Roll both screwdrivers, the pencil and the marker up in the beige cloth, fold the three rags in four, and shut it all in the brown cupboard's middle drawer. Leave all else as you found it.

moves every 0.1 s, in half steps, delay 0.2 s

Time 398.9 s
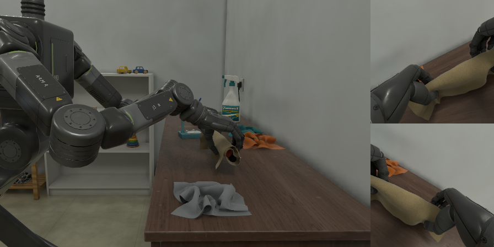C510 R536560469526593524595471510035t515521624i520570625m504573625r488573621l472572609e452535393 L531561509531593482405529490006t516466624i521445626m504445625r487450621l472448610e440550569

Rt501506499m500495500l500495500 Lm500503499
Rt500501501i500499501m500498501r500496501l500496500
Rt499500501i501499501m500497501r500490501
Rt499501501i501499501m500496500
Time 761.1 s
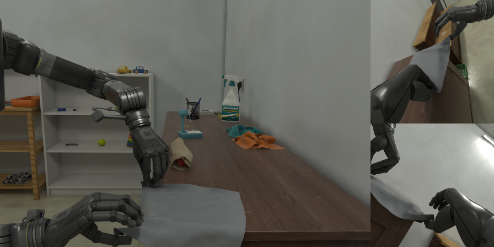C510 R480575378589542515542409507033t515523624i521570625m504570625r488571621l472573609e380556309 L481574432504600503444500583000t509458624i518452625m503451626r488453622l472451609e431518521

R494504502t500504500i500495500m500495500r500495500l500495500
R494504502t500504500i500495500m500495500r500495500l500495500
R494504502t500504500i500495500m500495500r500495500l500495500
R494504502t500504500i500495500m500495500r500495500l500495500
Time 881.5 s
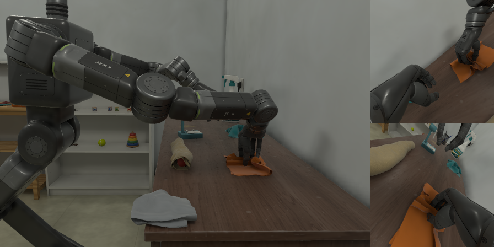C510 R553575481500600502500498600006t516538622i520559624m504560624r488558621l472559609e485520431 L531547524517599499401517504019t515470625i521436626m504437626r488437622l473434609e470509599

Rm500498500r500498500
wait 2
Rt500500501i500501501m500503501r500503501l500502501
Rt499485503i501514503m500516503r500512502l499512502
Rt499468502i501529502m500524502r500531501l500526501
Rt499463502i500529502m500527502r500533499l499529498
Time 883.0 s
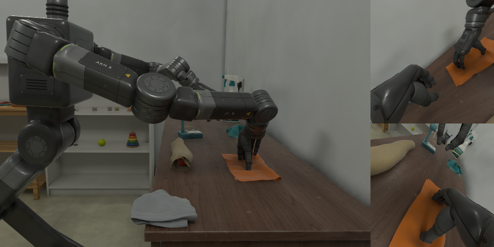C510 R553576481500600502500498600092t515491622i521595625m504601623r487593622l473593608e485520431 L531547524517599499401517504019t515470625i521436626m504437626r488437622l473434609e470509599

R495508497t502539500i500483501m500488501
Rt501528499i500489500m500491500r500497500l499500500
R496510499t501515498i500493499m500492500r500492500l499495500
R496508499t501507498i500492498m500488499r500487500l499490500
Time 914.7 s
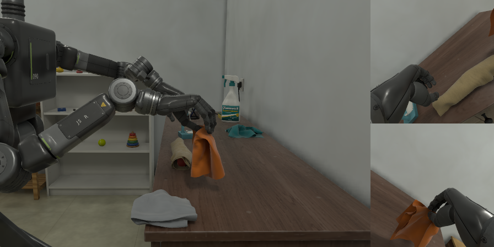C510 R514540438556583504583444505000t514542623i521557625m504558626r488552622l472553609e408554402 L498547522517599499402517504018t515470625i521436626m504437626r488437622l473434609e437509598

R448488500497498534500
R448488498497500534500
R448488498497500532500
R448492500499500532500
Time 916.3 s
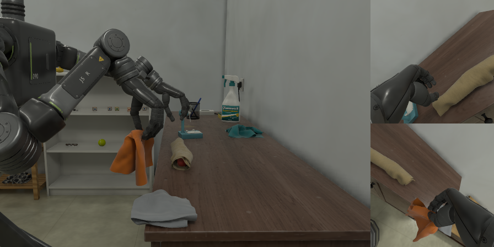C510 R478545437481598499598519506000t514542623i521556625m504558625r488552622l472553609e419538389 L498547522517599499402517504018t515470625i521436626m504437626r488437622l473434609e437509598

R523542502499500511500e508490498
R532536503
R540532503501500504500
R544530502501500502500
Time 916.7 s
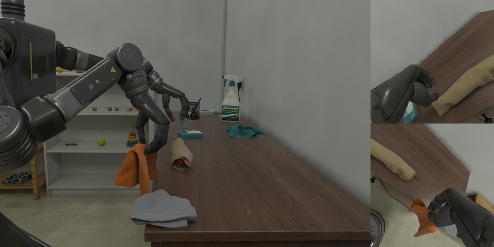C510 R482555437472596498596528506000t514542623i521556625m504558625r488552622l472553609e420536389 L498547522517599499402517504018t515470625i521436626m504437626r488437622l473434609e437509598

R544526502499500502500
R546526501
R545524504
R546522501500500500500
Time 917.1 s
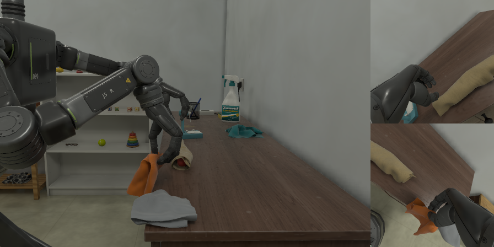C510 R491561437469595498595531506000t514542623i521556625m504558625r488552622l472553609e424536393 L498547522517599499402517504018t515470625i521436626m504437626r488437622l473434609e437509598

R546522501
R548522501
R549520503
R549518503
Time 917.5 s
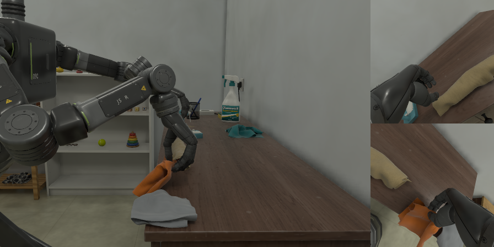C510 R500565438469595498595531506000t514542623i521556625m504558625r488552622l472553609e429536398 L498547522517599499402517504018t515470625i521436626m504437626r488437622l473434609e437509598

R549514503
R544512502
R538508502
R528506502
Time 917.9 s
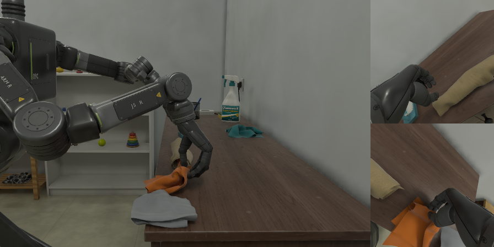C510 R509569438469595498595531506000t514542623i521556625m504558625r488552622l472553609e434534403 L498547522517599499402517504018t515470625i521436626m504437626r488437622l473434609e437509598

R517504501
hold
R502498499
hold
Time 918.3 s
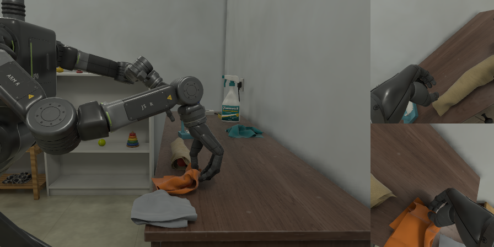C510 R515571438469595498595531506000t514542623i521556625m504558625r488552622l472553609e436533406 L498547522517599499402517504018t515470625i521436626m504437626r488437622l473434609e437509598

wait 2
Rt503512495i500492497m500495498r500501500l500501500
Rt502502499i500499499m500500499r500506500l499507501
Rt501491501i500506500m500506500r500508499l500511500
Rt501487502i500509500m500508500r500511500
Rt500486502i500509501r500509500l500507500
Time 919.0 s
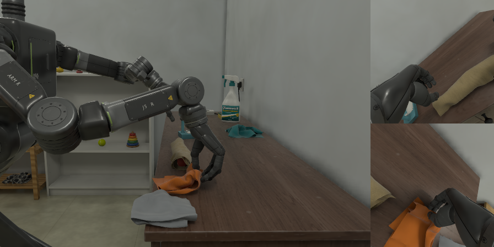C510 R515571438469595498595531506007t515538623i521559625m504561625r488558621l472561609e436533406 L498547522517599499402517504018t515470625i521436626m504437626r488437622l473434609e437509598

Rt500493501i500504501l501505500
hold
Rr500501500
Rl500501500
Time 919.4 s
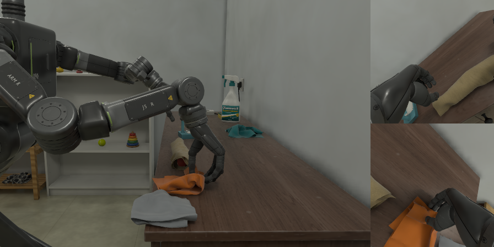C510 R515571438469595498595531506022t515528624i521565626m504565625r487566622l472568609e436533406 L498547522517599499402517504018t515470625i521436626m504437626r488437622l473434609e437509598

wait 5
R500496500501500498500
R502494501502500493500
R506490500502500487500
R508486498501500483500
R507480494501500483500
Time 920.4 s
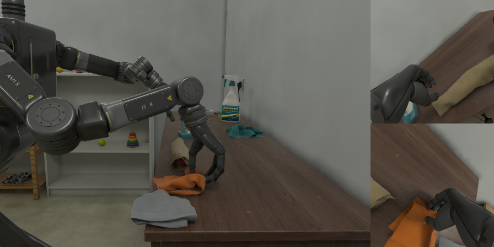C510 R516570438473596499596527507022t515528624i521565626m504565625r487566622l472568609e436534405 L498547522517599499402517504018t515470625i521436626m504437626r488437622l473434609e437509598

R502476491500500485500
R497470488501500489500
R492470488501500489500
R490468488502500491500
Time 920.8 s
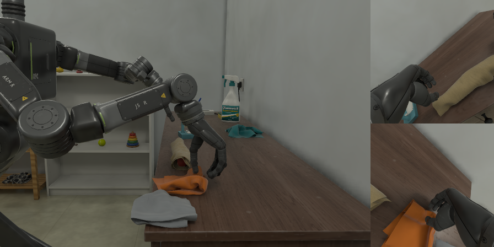C510 R517565436483599499598517507022t515528624i521565626m504566625r487566622l472568609e433534402 L498547522517599499402517504018t515470625i521436626m504437626r488437622l473434609e437509598

R490470486500500492500
R490470488500500492500
R491476490500500492500
R494480493
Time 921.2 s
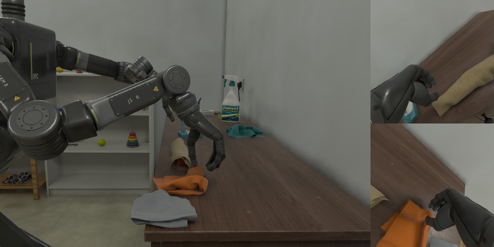C510 R516560434489599499599511507022t515528624i521565626m504565625r487566622l472568609e431534398 L498547522517599499402517504018t515470625i521436626m504437626r488437622l473434609e437509598

R497488497
R498492499
hold
R498496501499500498500
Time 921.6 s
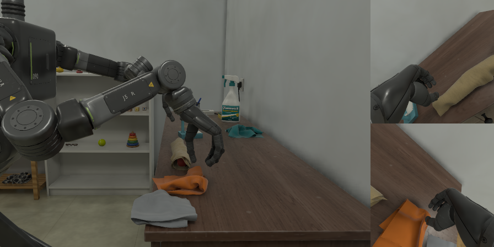C510 R515558433491600500599509507022t515528624i521565626m504565625r487566622l472568609e430534397 L498547522517599499402517504018t515470625i521436626m504437626r488437622l473434609e437509598

hold
hold
R491498498501500498500 L496498495
R482498497502500493500 L492500488500502500500
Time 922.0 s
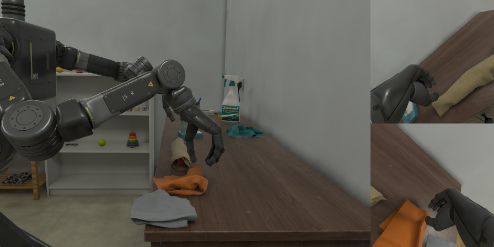C510 R515558433492600499599508507022t515528624i521565626m504566625r487566622l472568609e430534397 L498547522517599499402517504018t515470625i521436626m504437626r488437622l473434609e437509598

R467496495502498485500 L488500472500506500500
R452496493502496477500 L482502457500508500500
R438496489502496472500 L478502446500510500500
R430496487503496468500 L476504438500510500500
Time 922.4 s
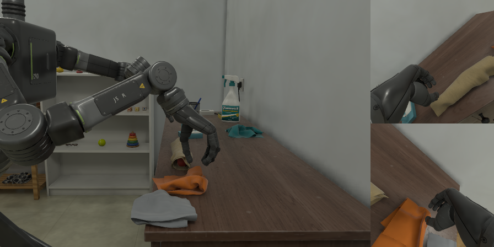C510 R509558432503600501600497508022t515528624i521565626m504566625r487566622l472568609e422536392 L496548516517599499402517508018t515470625i521436626m504437626r488437622l473434609e438510596

R428496487503496466500e396506436 L475504434499510498500
R428498489503494466500e394498441 L475506434499510498500
R430502489503494468500 L472508431500512500500
R435510490504494470500 L473508427500512500500e522504448
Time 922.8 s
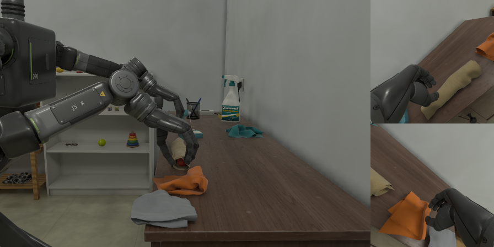C510 R498558429523597503597477511022t515528624i521565626m504566625r487566622l472568609e403538380 L492549505517598497403517514018t515470625i521436626m504437626r488437622l473434609e442512588

R445526491504496472500 L471510419500512500500e524506439
R454540490504496476500 L469512413500512500500e522508431
R460546491503496480500 L470514417500512500500
R466540491501496483500 L475510426500512500500
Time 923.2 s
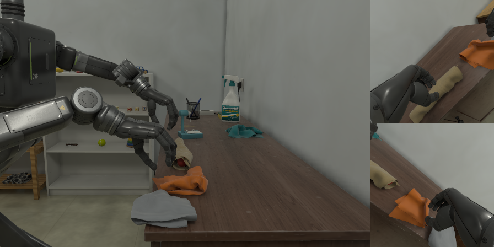C510 R488562427541591506590459513022t515528624i521565626m504566625r487566622l472568609e384539375 L486551489517599497404517522018t515470625i521436626m504437626r488437622l473434609e447514576

R476530495501496487500 L481508447
R485518498502498491500 L487504468498506501500
R492506500 L494502487
R496502501
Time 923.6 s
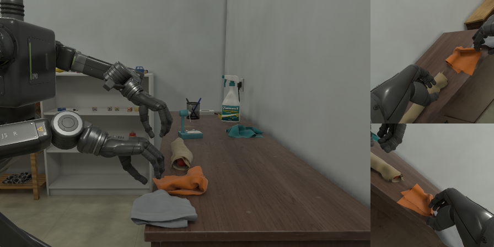C510 R483568426549587509585450514022t515528624i521565626m504566625r487566622l472568609e372541376 L482553477516599495405517528018t515470625i521436626m504437626r488437622l473434609e448516567

hold
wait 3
R501498502 L501498504
hold
hold
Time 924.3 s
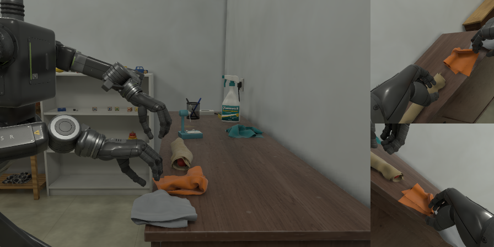C510 R483568426549587509585450514022t515528624i521565626m504566625r487566622l472568609e372541377 L483553477516599495405517528018t515470625i521436626m504437626r488437622l473434609e448516566

R501498502
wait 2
R501498502499500498500t500495500i500505500m500505500r500505500l500505500
R502500499499500496500i500506500r500506500
R503500497500502492500
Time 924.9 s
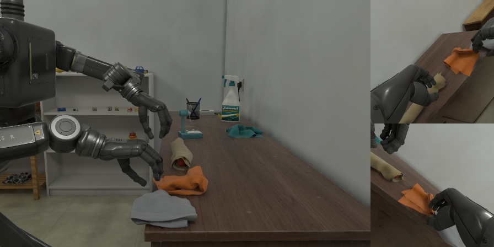C510 R483568426549587509585450514022t515528624i521565626m504566625r487566622l472568609e372542377 L483553477516599495405517528018t515470625i521436626m504437626r488437622l473434609e448516567

R505500496502502487500r500502500l500502500
R509500495503502482500
R509500495503502480500
R510500493501502481500
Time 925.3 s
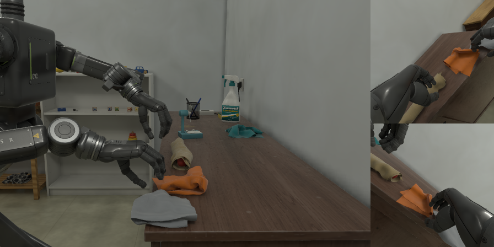C510 R485569425556582509581443513032t515523624i521571626m504570625r487572622l472573609e369545380 L483553477516599495405517528018t515470625i521436626m504437626r488437622l473434609e448516567

R510502493501502481500
R512502492501502481500
R511504495503502482500
R513504494501502487500
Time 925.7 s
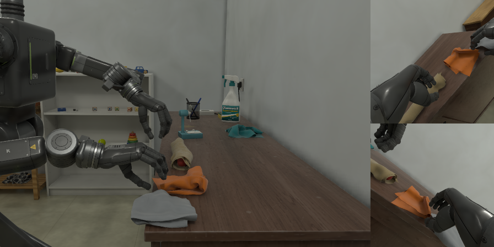C510 R487569423566575509574433511032t515523624i521571626m504570625r487572622l472573609e365551387 L483553477516599495405517528018t515470625i521436626m504437626r488437622l473434609e448516567

R516504498500502494500
R518502499
R521504500
R521502500
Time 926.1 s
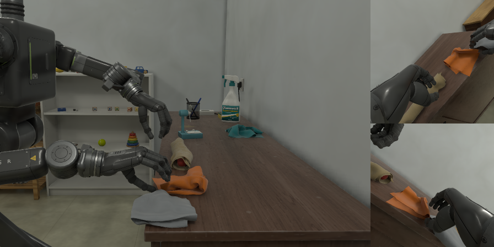C510 R491570422570571509570429510032t515523624i521571626m504570625r487572622l472573609e366555391 L483553477516599495405517528018t515470625i521436626m504437626r488437622l473434609e448516567

R520500503
R518498503 L499498502
R516498506
R512498505
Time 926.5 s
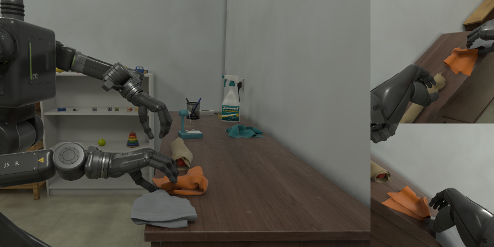C510 R495570422570571509570429510033t515523624i521571626m504570625r487572622l472573609e369555392 L483553477516599495406517528018t515470625i521436626m504437626r488437622l473434609e448516566

R507498502
R502498501
hold
hold
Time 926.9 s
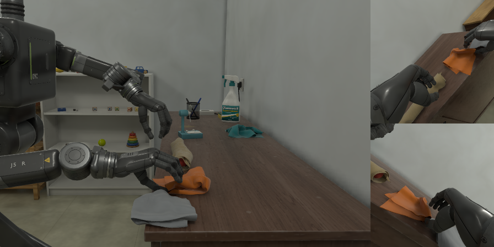C510 R496571423570571509570429510033t515523624i521571626m504570625r487572622l472573609e371556392 L483553477516599495405517528018t515470625i521436626m504437626r488437622l473434609e448516567

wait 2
R501498504
R503498503
R506496507
R509496508
R512496511
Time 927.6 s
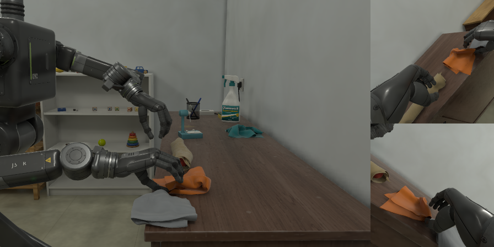C510 R497571423570571509570429510033t515523624i521571626m504570625r487572622l472573609e372556392 L483553477516599495405517528018t515470625i521436626m504437626r488437622l473434609e448516567

R514496513
R513496515
R511496518
R509498516
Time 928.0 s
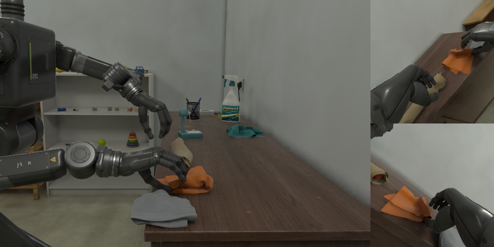C510 R499570425570571509570429510033t515523624i521571626m504570625r487572622l472573609e375557393 L483553477516599495405517528018t515470625i521436626m504437626r488437622l473434609e448516567

R508498514
R505496511
R502496508
hold
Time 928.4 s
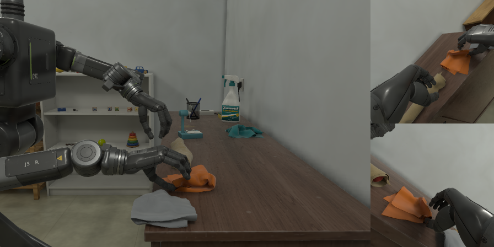C510 R501570427570571509570429510033t515523624i521571626m504570625r487572622l472573609e377558395 L483553477516599495405517528018t515470625i521436626m504437626r488437622l473434609e448516567

R499498504
hold
R499498502
hold
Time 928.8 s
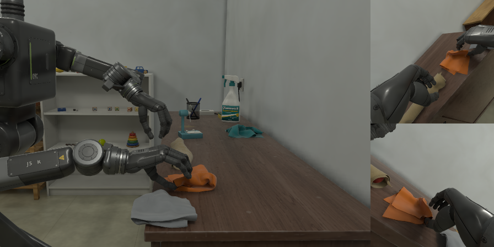C510 R502570428570571509570429510033t515523624i521571626m504570625r487572622l472573609e377558395 L483553477516599495405517528018t515470625i521436626m504437626r488437622l473434609e448516567

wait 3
R500496500
R500494500
R501490502502500499500
R501486504
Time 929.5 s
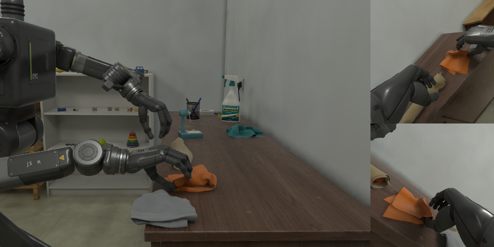C510 R502570428570571509570429510033t515523624i521571626m504570625r487572622l472573609e377558395 L483553477516599495405517528018t515470625i521436626m504437626r488437622l473434609e448516567

R503486510
R502488514
R503492518
R502492520
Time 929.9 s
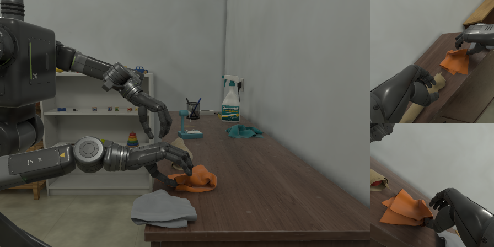C510 R502568429570571510570429509033t515523624i521571626m504570625r487572622l472573609e378558395 L483553477516599495405517528018t515470625i521436626m504437626r488437622l473434609e448516567

R502494522
R500496521
R499498519
R499498517
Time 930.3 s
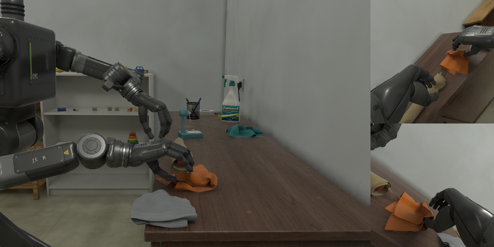C510 R503567433570571510570429509033t515523624i521571626m504570625r487572622l472573609e379559397 L483553477516599495405517528018t515470625i521436626m504437626r488437622l473434609e448516567

R500498515
hold
hold
R499498502
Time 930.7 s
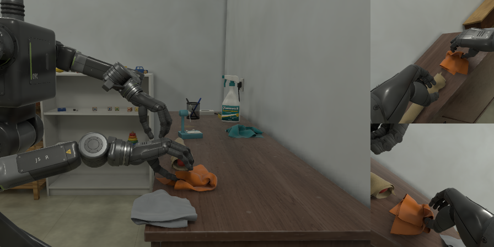C510 R503567435570571510570429509033t515523624i521571626m504570625r487572622l472573609e380561399 L483553477516599495405517528018t515470625i521436626m504437626r488437622l473434609e448516566

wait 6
R497498503t500505500i500493500m500495500r500495500l500495500
R494500502
R494502502t500505500i500493500m500495500r500494500l500495500
R494502500t500504500i500493500m500495500r500494500l500495500
R494502500t500504500i500493500m500495500r500494500l500495500
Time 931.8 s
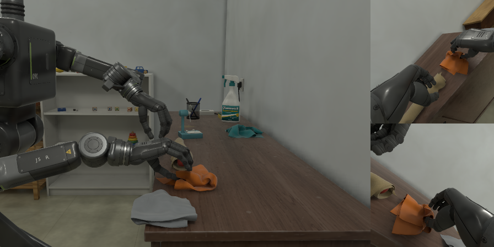C510 R502567435570571510570429509023t515527624i521565626m504566625r487567622l472569609e379561400 L483553477516599495405517528018t515470625i521436626m504437626r488437622l473434609e448516566

Rt500504500i500493499m500495500r500494500l500495500
R496500501498500501500t500504500i500493499m500495500r500494500l500495500
R494502500t500504500i500494500m500495500r500494500l500495500
Rt500505500i500495500m500495500r500494500l500495500
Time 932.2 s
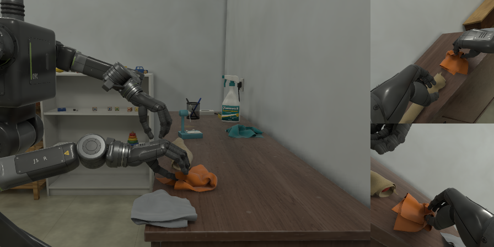C510 R501568435570571510570429509010t515532624i521556625m504560626r487559622l472562609e378561400 L483553477516599495405517528018t515470625i521436626m504437626r488437622l473434609e448516566

R494502500t500505500i500494500m500494500r500494500l501494500
R496500501t500505500i500494499m500494500r500494500l501494500
R494502502t500505500m500494500r500494500l500494500
R496500501t500506500m500494500r500495499l500495500
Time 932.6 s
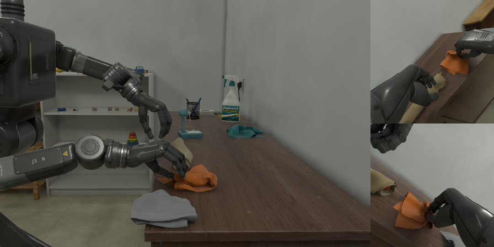C510 R501569435570571509570429510001t515536625i521551625m504554626r487553622l472556609e377561400 L483553477516599495405517528018t515470625i521436626m504437626r488437622l473434609e448516566

Rt500508499m500494499l500495500
Rt500509497i499495498m500497498
Rt501515495i499491497m500495497
Rt501520492i498488495m501494496
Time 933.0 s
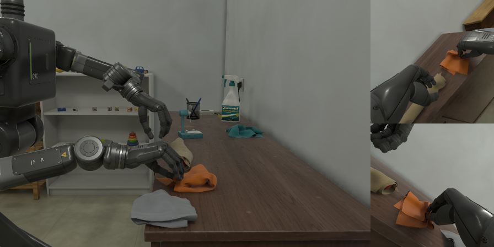C510 R500569435570571509570429509000t515537626i522551626m504550627r487547621l472549610e377561400 L483553477516599495405517528018t515470625i521436626m504437626r488437622l473434609e448516566

Rt501519493
hold
hold
Ri500489496
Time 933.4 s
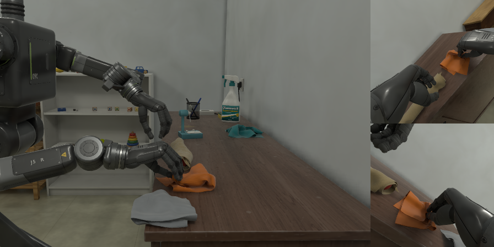C510 R500569435570571509570429510000t515539625i520551626m504549626r487547621l472549609e377561400 L483553477516599495405517528018t515470625i521436626m504437626r488437622l473434609e448516566

hold
R501496502
R501494502
R502488501499500504500
R505482503500500506500e518486476
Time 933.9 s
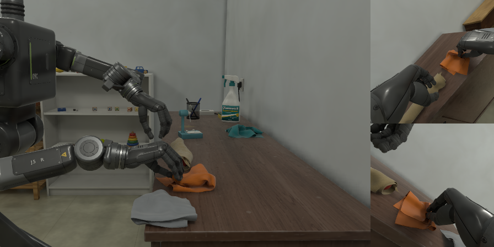C510 R500569435570571509570429510000t515539625i522550626m504549626r487547621l472549609e377561399 L483553477516599495405517528018t515470625i521436626m504437626r488437622l473434609e448516566

R507476502498502507500e525484472
R507476502498502507500e526484476
R507474502498502509500e527484478
R507474504500500508500
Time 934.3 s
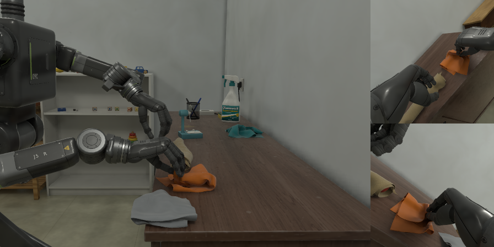C510 R501566434567574508573433509000t515539625i522550626m504549626r487547621l472549609e381558395 L483553477516599495405517528018t515470625i521436626m504437626r488437622l473434609e448516566

R507476502500500508500
R505480503498500509500
R502484501
R502488501
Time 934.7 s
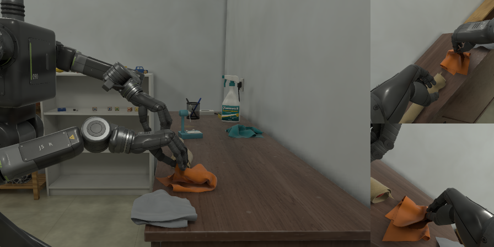C510 R503562435562578507578438510000t515539625i522551626m504549626r487547621l472549609e386555391 L483553477516599495405517528018t515470625i521436626m504437626r488437622l473434609e448516567

R501492502501500502500
hold
hold
hold
